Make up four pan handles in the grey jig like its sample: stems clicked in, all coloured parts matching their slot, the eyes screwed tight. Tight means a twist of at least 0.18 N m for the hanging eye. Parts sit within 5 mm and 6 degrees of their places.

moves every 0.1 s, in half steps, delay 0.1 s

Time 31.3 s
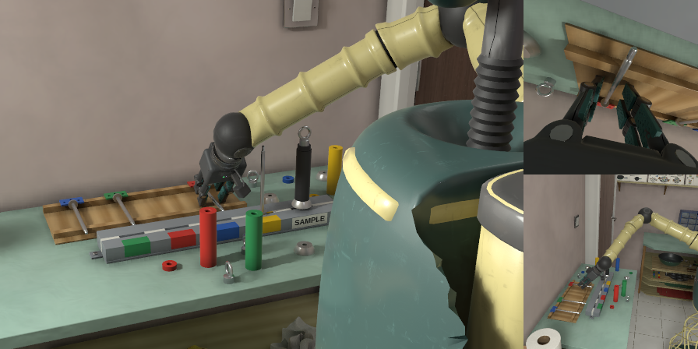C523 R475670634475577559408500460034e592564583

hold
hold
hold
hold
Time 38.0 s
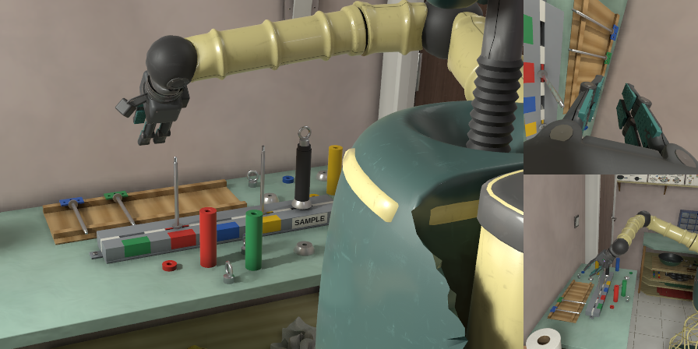C523 R447622599472572564456431558034e580566582

R463530537523428438500e461460475
R461540535523426438500e445422452
R461550535522426435500e426400430
R465566536521430439500e423438441
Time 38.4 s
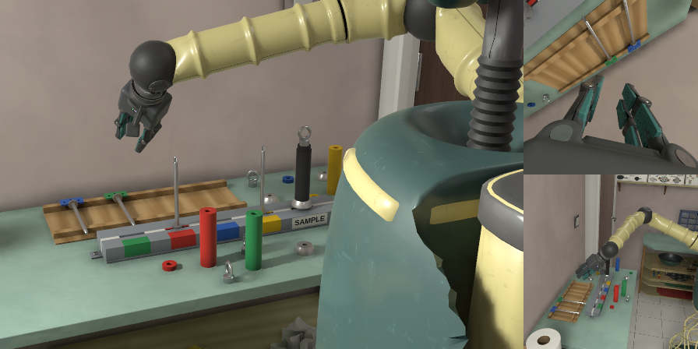C523 R438630608473574562409459509034e567552572

R468586533519434447500e437502474
R478602527513450460500
R487604517509468474500
R493588504506482487500
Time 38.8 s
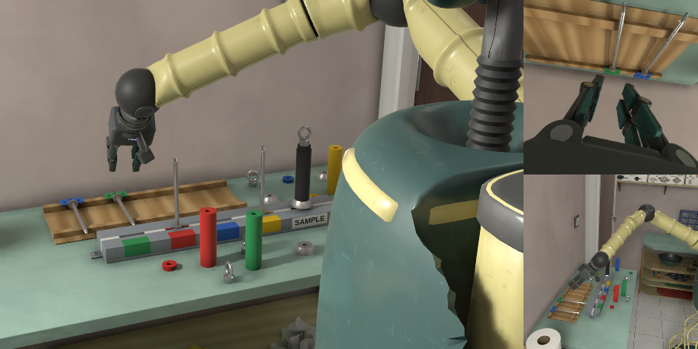C523 R432652615474576560407497464034e555556569

R494568498502492494500
R499542498
R501516498500498500500
hold
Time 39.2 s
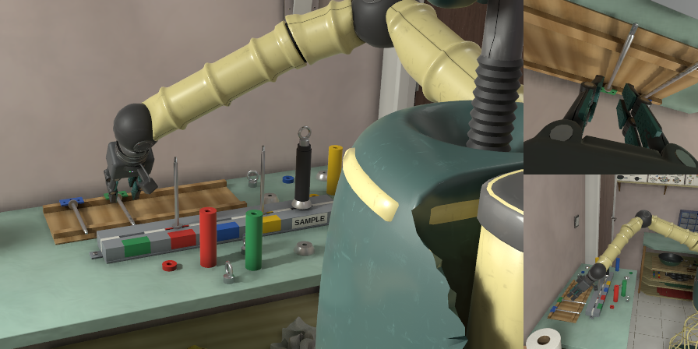C523 R431662615474576559408500460034e552562570

hold
hold
hold
R502518501
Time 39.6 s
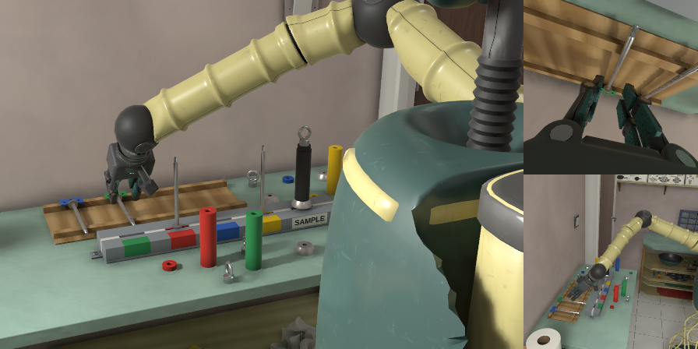C523 R431661615474576559408500460034e552562570

R504536501
R502544501
R500538500
R499520498
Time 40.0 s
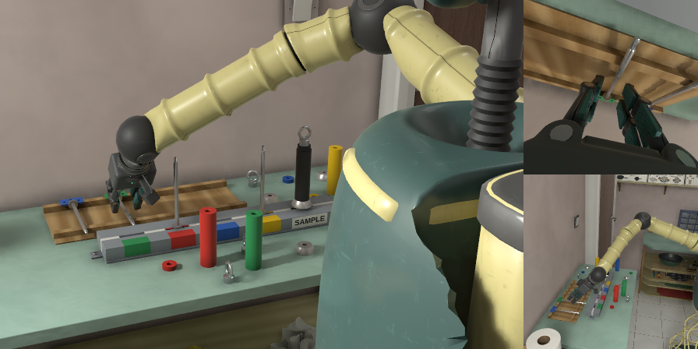C523 R431670615474576559408500460034e551566571

R501506498
hold
hold
R498500499500502500466
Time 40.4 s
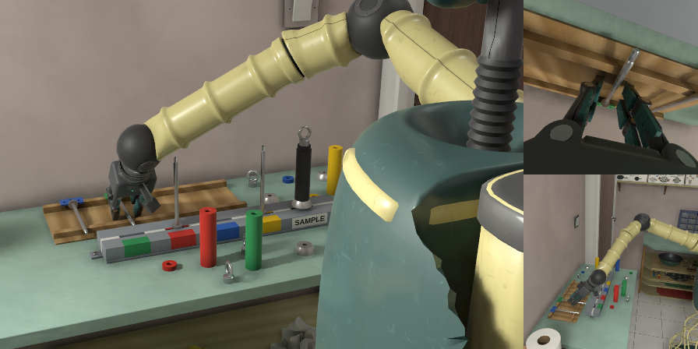C523 R432671615474576559408500460034e551566571

hold
hold
hold
R501494498
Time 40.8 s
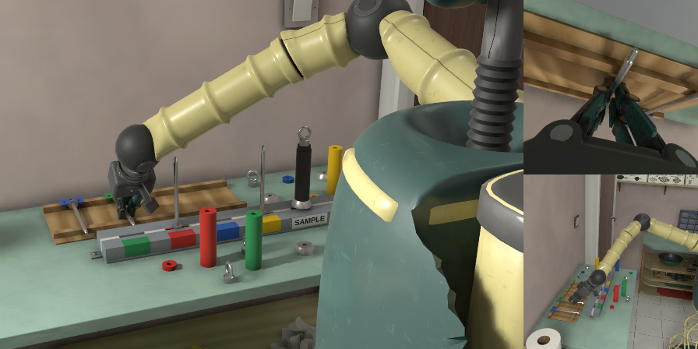C523 R431671615474576559408500461007e550567571

R502470492496510507500
R504444485493524519500e527482507
R510438472488544536500e539492517
R512448464484562552500e537496516
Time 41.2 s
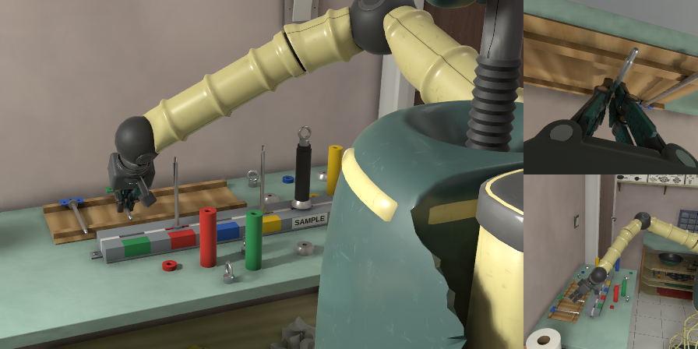C523 R433661611474576560404484479007e555564573

R511458460482568557500
R510462455480570559500
R513464454479570561500
R514466456479568561500
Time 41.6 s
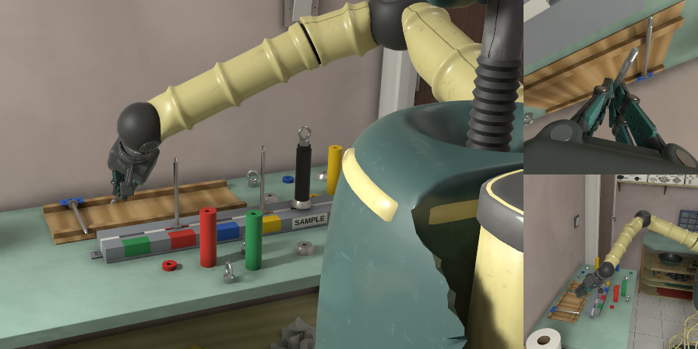C523 R435652602473573562424444532007e561563575

R512466458479568563500e524518517
R512464458479570563500e522524517
R512466456478570565500e519526515
R512468456478570566500e515528514
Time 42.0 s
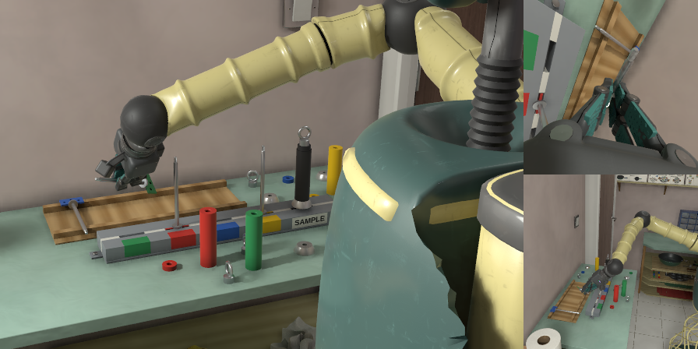C523 R438645592472571565483430569007e567568578

R512468458478568566500e513530514
R510474457477568568500e510540515
R512474458477570570500e510550517
R511486461477570570500
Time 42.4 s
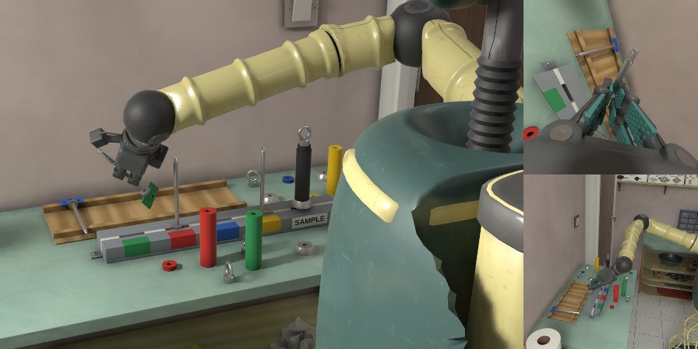C523 R440638583470567568554454570007e570576582

R508500469476568572500
R503522480479558561500
R502544492486540542500
R501542498494522523500
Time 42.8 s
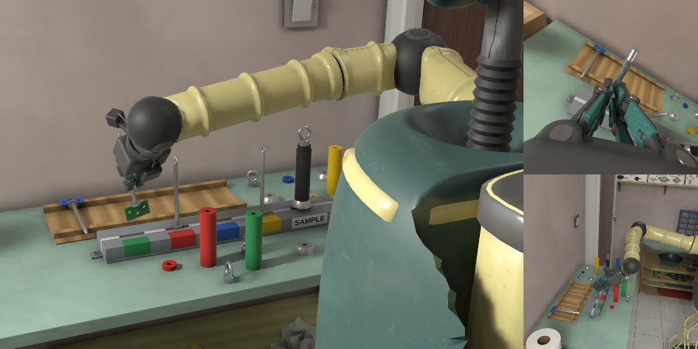C523 R442640578470565570589493545007e570591585

R499520498497508510500
hold
hold
hold
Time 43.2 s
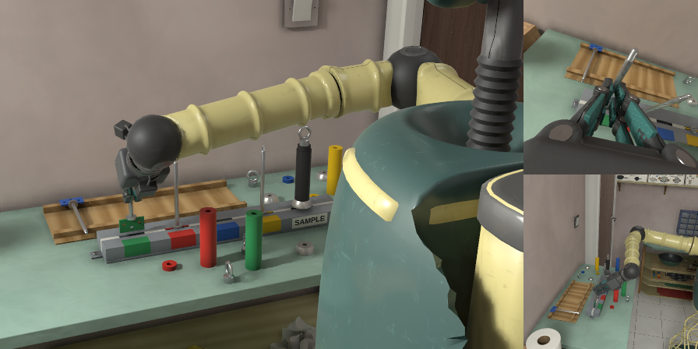C523 R442645578470564570592500539007e569593585

hold
hold
R502498501
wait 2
R500502500
